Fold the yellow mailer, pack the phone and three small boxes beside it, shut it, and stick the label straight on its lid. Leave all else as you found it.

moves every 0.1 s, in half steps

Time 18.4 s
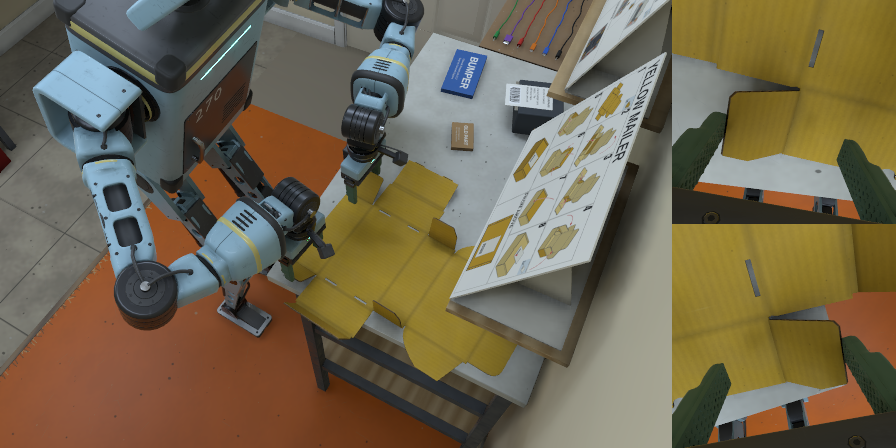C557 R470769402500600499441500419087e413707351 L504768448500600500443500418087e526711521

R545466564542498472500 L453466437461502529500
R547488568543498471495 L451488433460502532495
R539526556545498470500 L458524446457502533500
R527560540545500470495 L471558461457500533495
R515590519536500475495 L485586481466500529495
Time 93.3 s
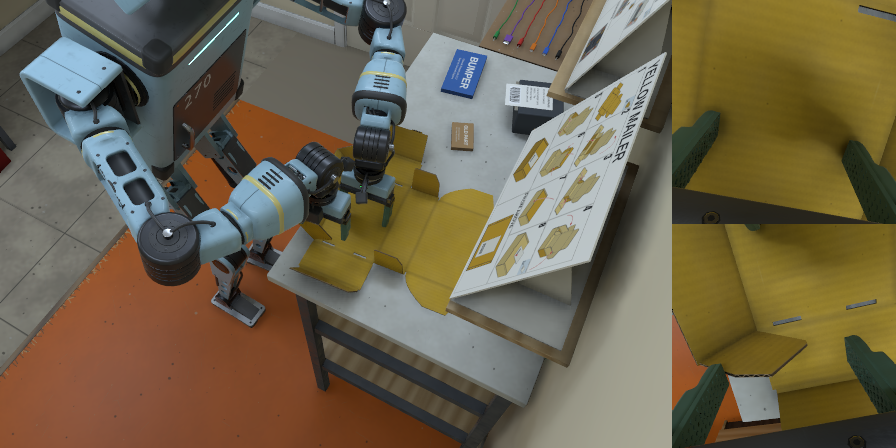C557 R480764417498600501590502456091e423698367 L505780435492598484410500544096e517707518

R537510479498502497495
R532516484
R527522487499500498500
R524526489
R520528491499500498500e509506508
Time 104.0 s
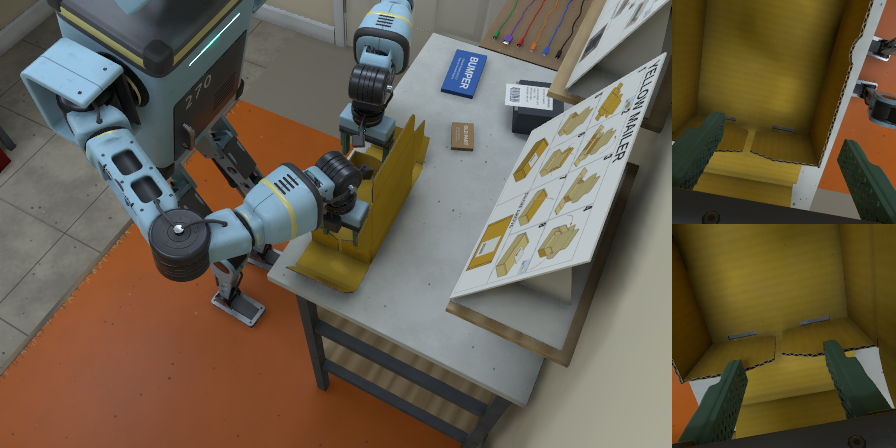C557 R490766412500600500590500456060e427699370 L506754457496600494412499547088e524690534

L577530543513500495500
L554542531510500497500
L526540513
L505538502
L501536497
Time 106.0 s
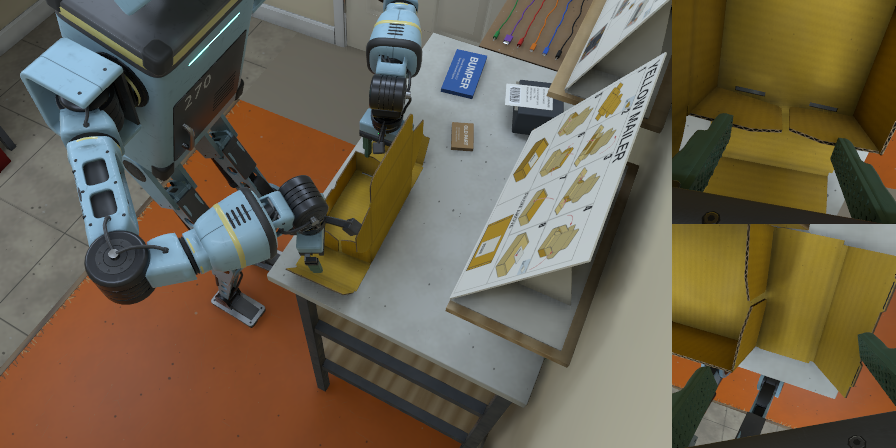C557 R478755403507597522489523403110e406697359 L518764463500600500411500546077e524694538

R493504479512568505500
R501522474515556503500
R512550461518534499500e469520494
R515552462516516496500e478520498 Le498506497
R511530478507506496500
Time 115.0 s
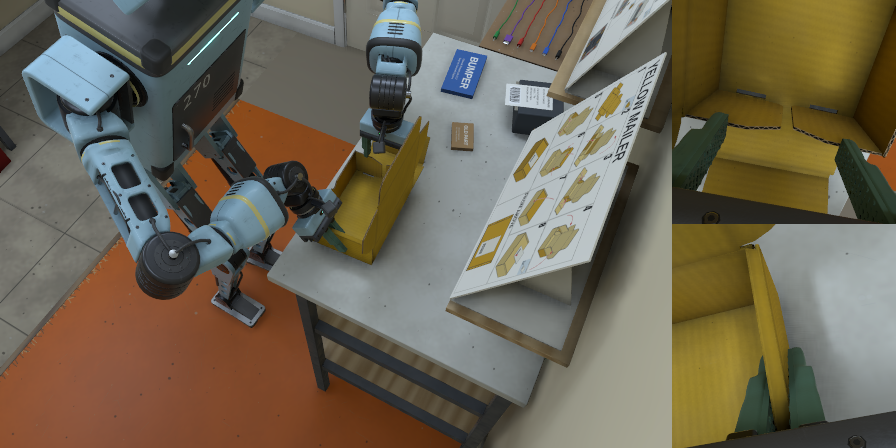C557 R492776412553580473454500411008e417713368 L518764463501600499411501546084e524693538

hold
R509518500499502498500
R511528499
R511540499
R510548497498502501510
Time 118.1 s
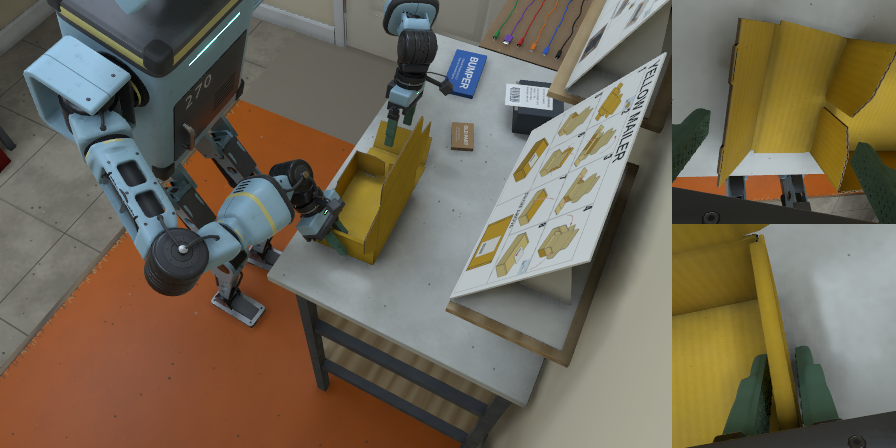C557 R493778412550581469455493411019e420713370 L527762481484594470456466417110e521696572

hold
hold
L502504499
hold
L502506496
L502506496
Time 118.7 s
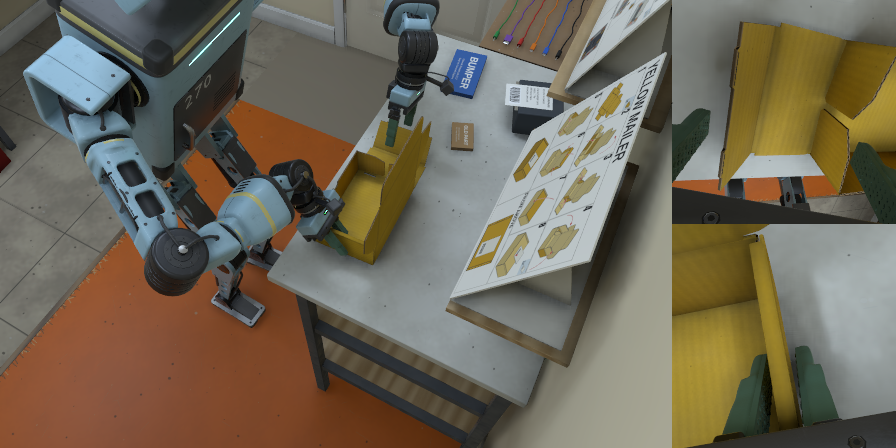C557 R493778412550581469455494411019e420713370 L527762481485594469456466417110e521697572

hold
hold
L507502501501500502500
L510502497
L500510479506500499500
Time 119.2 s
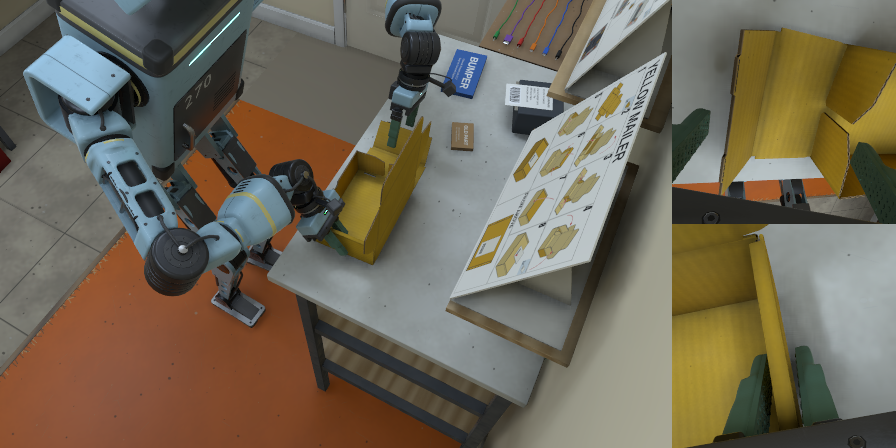C557 R493778412550581469455494411019e420713370 L528762481484594470456466417110e521697571

L485520460513500495500
L477526451517500493500
L478528453516500491500
L485538469514500492500e508504440
L494548485514500492500
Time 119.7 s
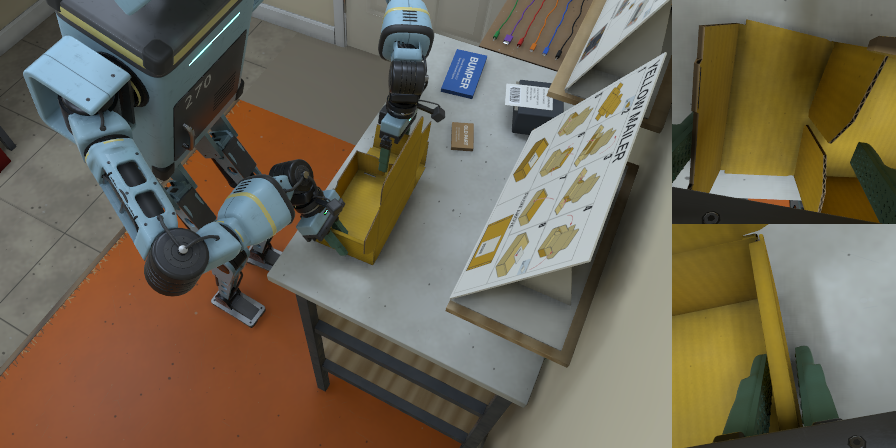C557 R493778412550581469455494411019e420713370 L523770471491598484455481413110e524698555

L498554492516500491500
L499554494516502491500
L499542494512502493500
L497528495
L496514489
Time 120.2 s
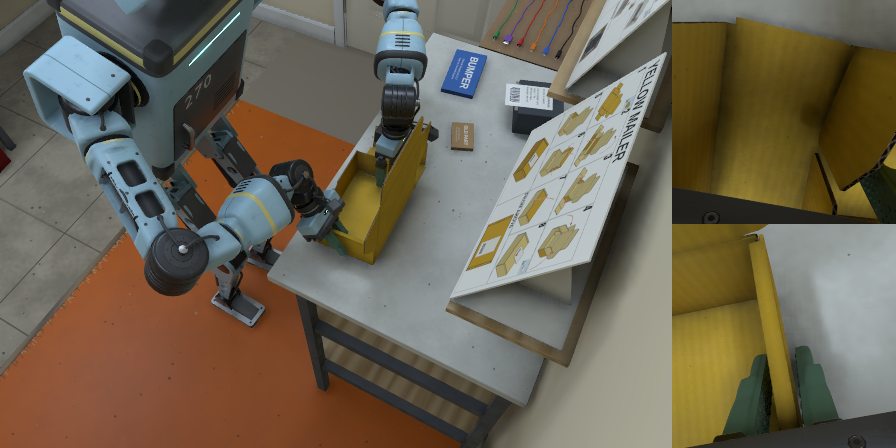C557 R493778412550581469455493411019e420713370 L522780469497600494453493412110e524702546

L494506485
L493494483495500503500
R502518495 L495482487491500505500
L495470487488500507500
L494466485486500508500
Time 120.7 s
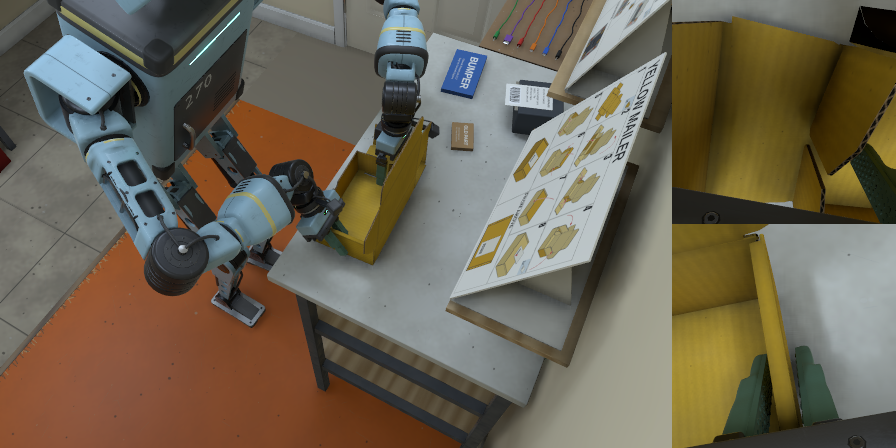C557 R493778412550581469455494411019e420713370 L522776468495599490454489412110e524701546

L490460483484502509500e502484520
L488452479481502511500
L489448476470500517500
L487450477462500522500
L486456476458500524500
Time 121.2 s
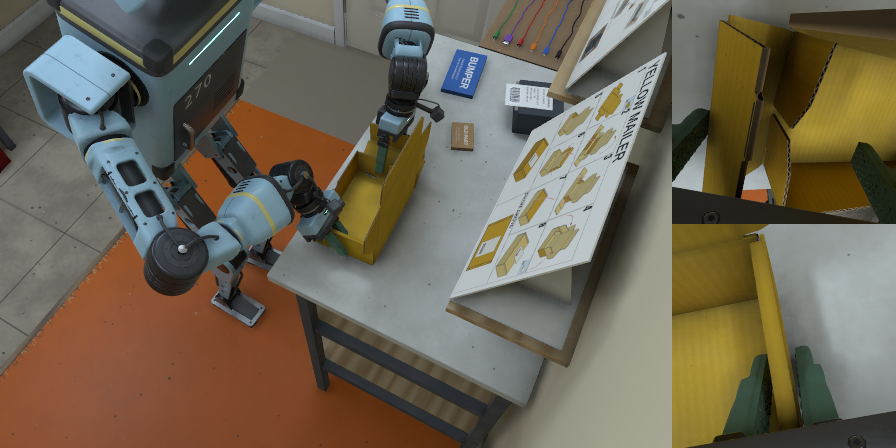C557 R492778412550581469455494411019e420713370 L520764465483593468457464417110e524699556

L489460476458500524500
L489464476458500524500
L490470478457500522500
L491476480459500521500
L494480481460498523500e483534530
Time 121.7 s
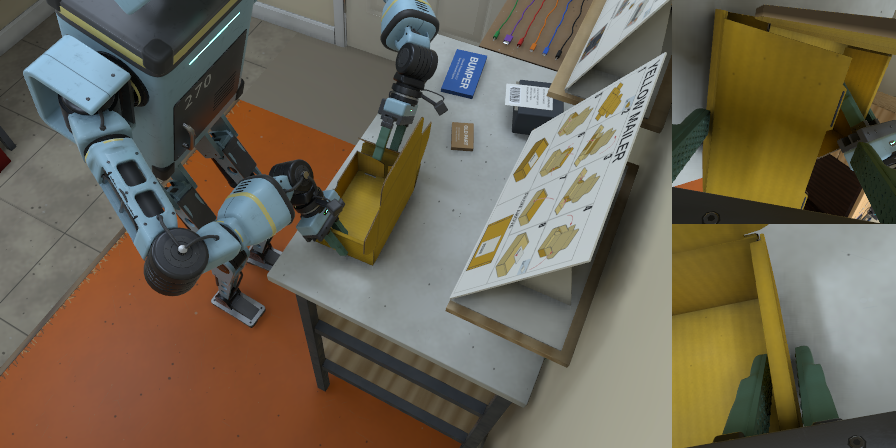C557 R492778412550581469455494411019e420713370 L517756460468573440466432435110e520707567

L494486481462498522500
L494494481466498517492
L497504490479500512500
L503512501491500505476
L506516506
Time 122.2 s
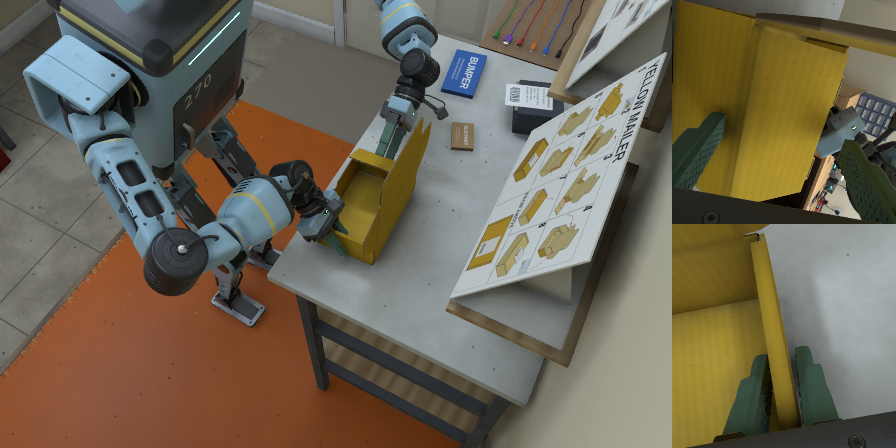C557 R492778412550581469455494411019e420713370 L517755458461553425476415453088e516715571

L503518505500500500472
L504518507
L503516505
hold
L502506499
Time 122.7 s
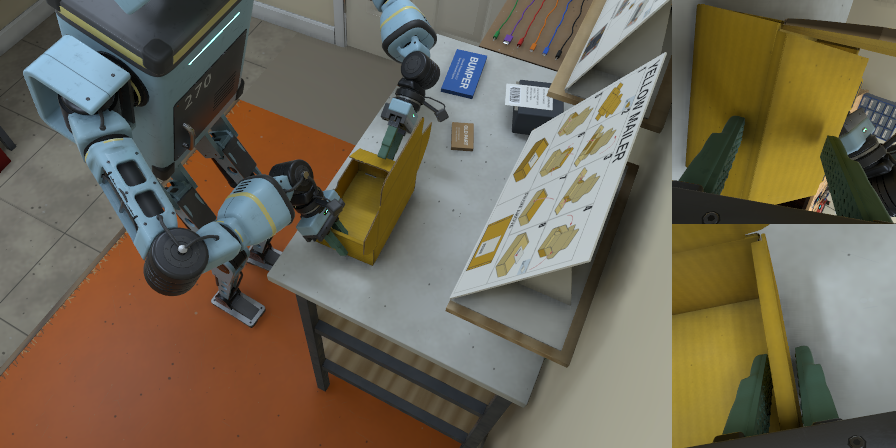C557 R493778412550581469455494411019e420713370 L517759460461553425476415453060e515716572

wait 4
L499500498
hold
L501500497
hold
hold
L499504489517502493491
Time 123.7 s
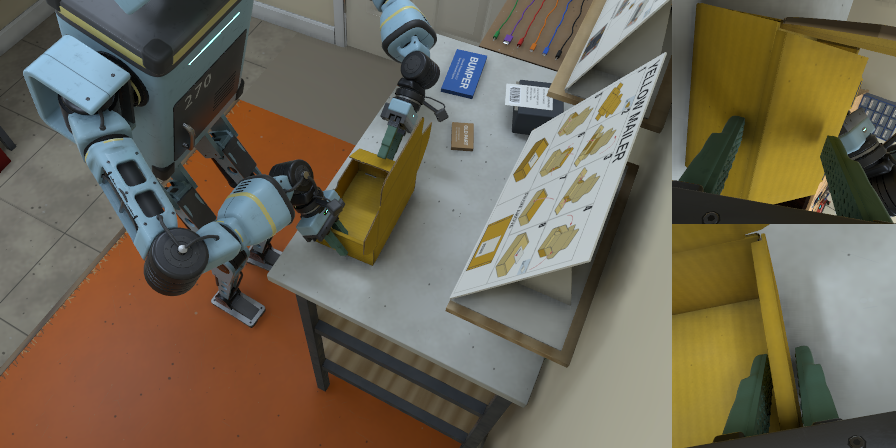C557 R493778412550581469455494411019e420713370 L517759460461555426475416451060e515716572

L499508482533502481493
L501510481535494473500
L498514485531486469500
L498516488526484465500e520452466
L500514488525486463500e518460458
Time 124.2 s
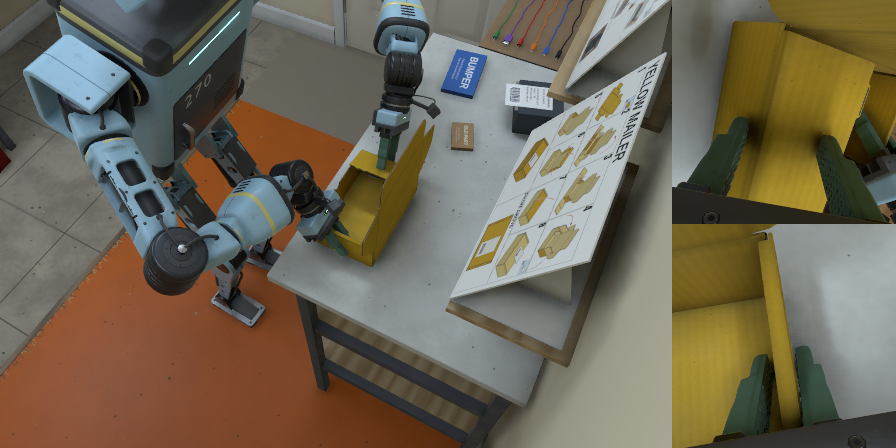C557 R493778412550581469455494411019e420712370 L518761457487582444461444427054e521704564

L500518488525488463500
L501518490524488461500
L501520490523490459500
L502522492518490458500
L502528496508490457497
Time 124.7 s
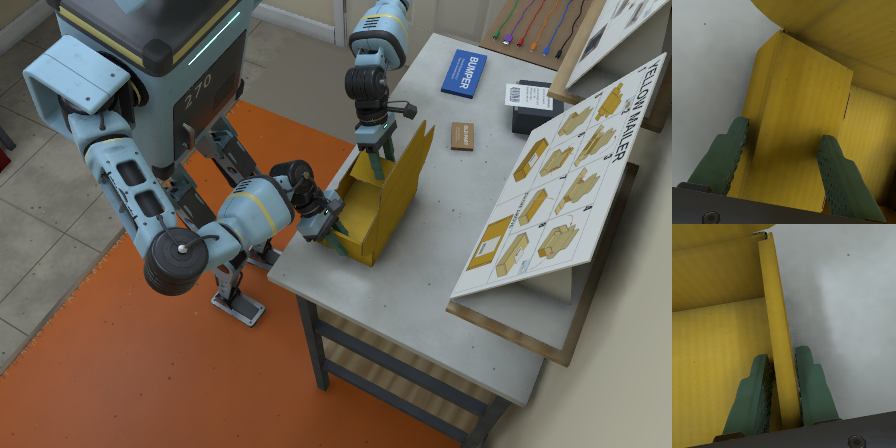C557 R493778412550581469455494411019e420713370 L518764456521590462455474415054e524700550

L502536499499492457492
L503544505501496465500e495530471
L502546508509498474492
L508532509511498482500
L509518508508500491492
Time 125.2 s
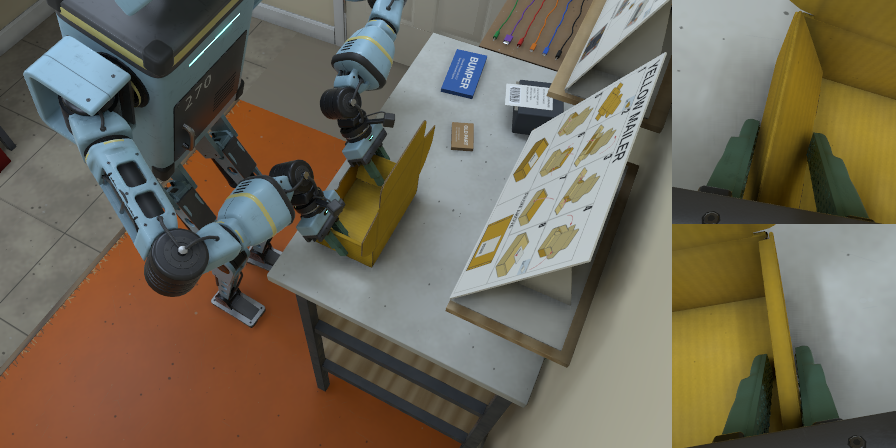C557 R493778412550581469455494411019e420713370 L519773457547582467453492412039e523706543

L512510509506500494500
L514508508506498494492
L517508509508498493500
L517508509506498494492
L516508507504498495500
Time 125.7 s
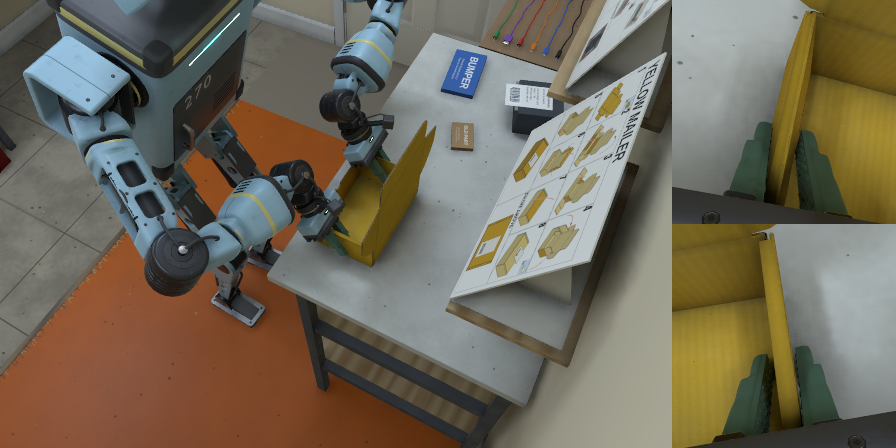C557 R493778412550581469454494411019e421713370 L521774459551581471452498412020e523706541

L510510506502498496492
hold
L508508502502498499493
hold
L507506501502498499495
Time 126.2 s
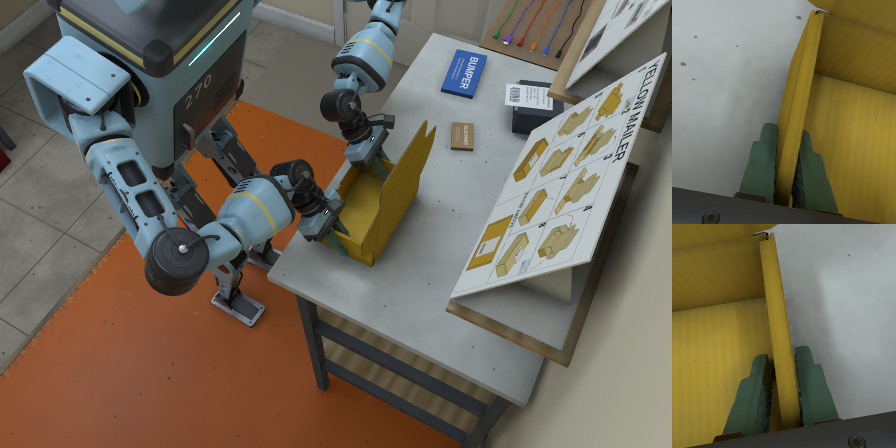C557 R493778412550581469454494411019e421713370 L521775460552581471452499412012e523706542

hold
hold
hold
L506504499501496497496
L506506499
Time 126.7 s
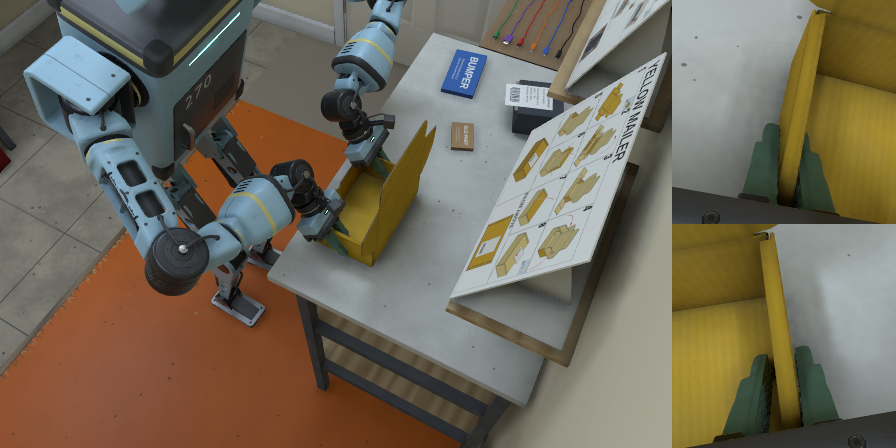C557 R493778412550581469454494411019e421713370 L521775460551581471452499413009e523706542

L503516498501496497496
L503526498
L502538499
L502546499502496499510e494522485
L501548502509496495507e493518476
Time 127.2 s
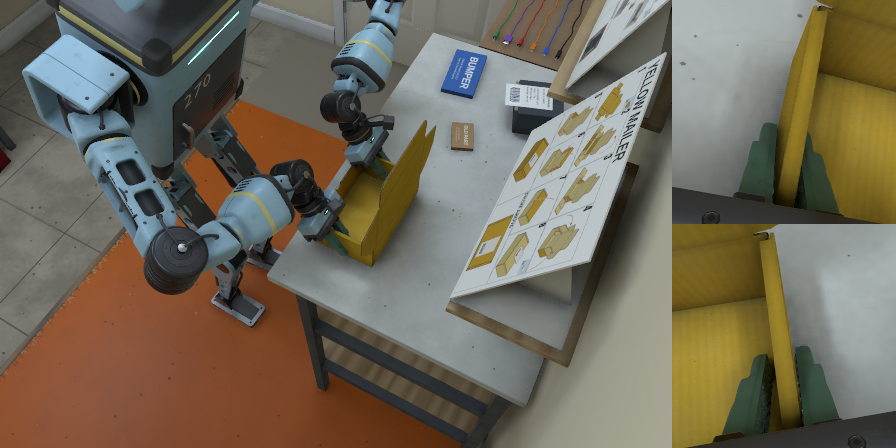C557 R493778412550581469454494411019e421713370 L521777460552581472451500413019e522706542

L505542504516496491500
L507532505516496488500
L507532505514496485500
L507532501508496486500
L507534501505496488500
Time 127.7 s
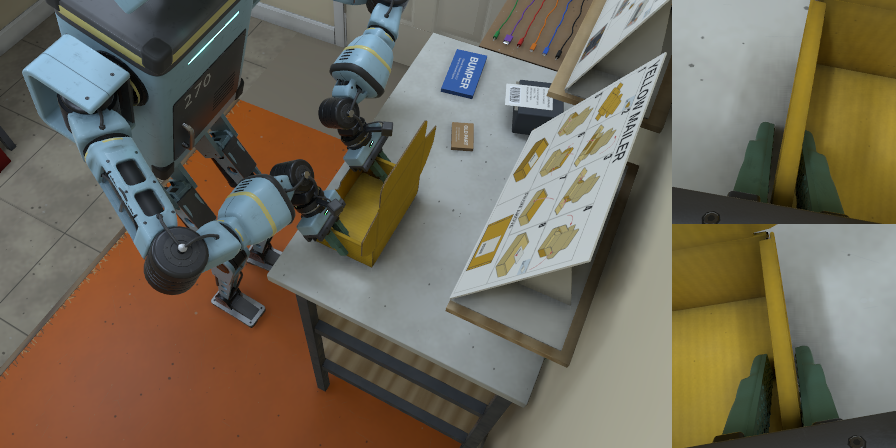C557 R493778412549581469454494411019e421713370 L521777461554582479451511414017e522706537

hold
R502508495498502497515 L507524501501494490518
R507478496505502493500 L506482494487492498500
R511438499511502491540 L502436492478492506540e509472532
R499400503513502502540 L496402498487494510540e511444528
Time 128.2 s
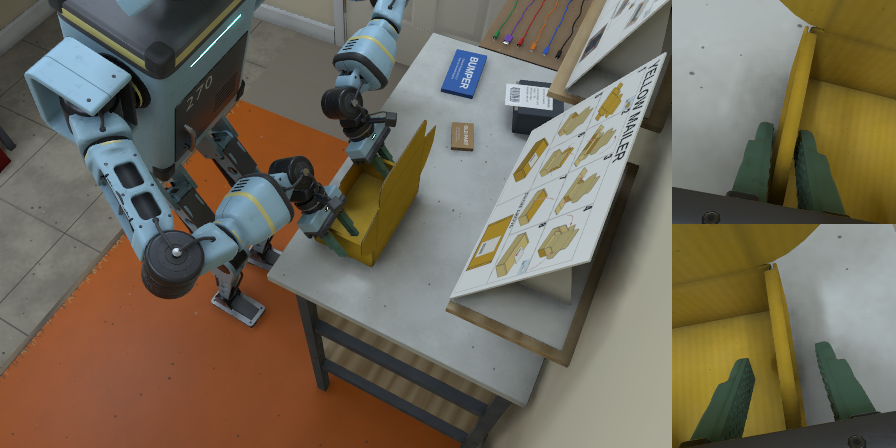C557 R494769412551582473453500412055e419711368 L522768460551582473452501412026e523704541

R475396500512500516532 L486404515503498517540e510438522
R455420473512500521500 L491422537512500521540e506444535
R440448440509500520500 L502440556512500521533e503452558
R436472415507500517500 L515462574511498519500
R435494406507500512500e396476462 L523484590510498517500
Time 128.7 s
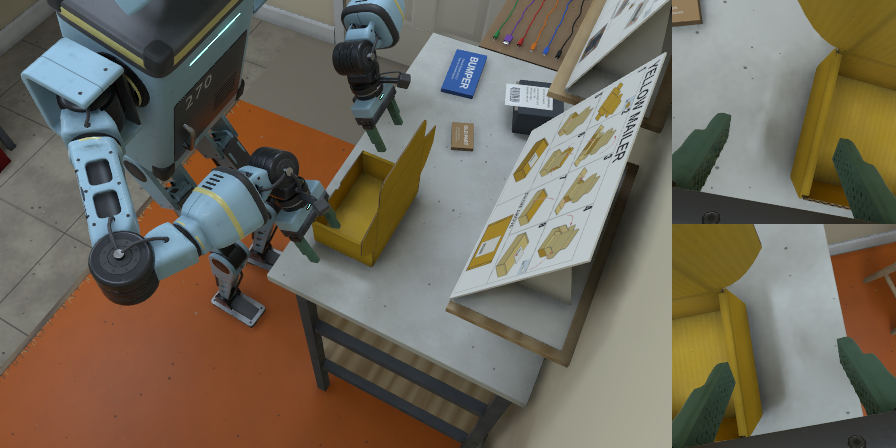C557 R482753401538590480453500412080e406697359 L521752471537591480453500412080e525690554

R435500401506500510500e391478470 L531494595509500516500
R435500401506500510500e394482480 L532496592509500516500
R435500401506502510500e399484488 L532498592509500516500
R435500401503502510500e405484494 L528498583508500514500
R438500402503500510500 L517500550505500509500
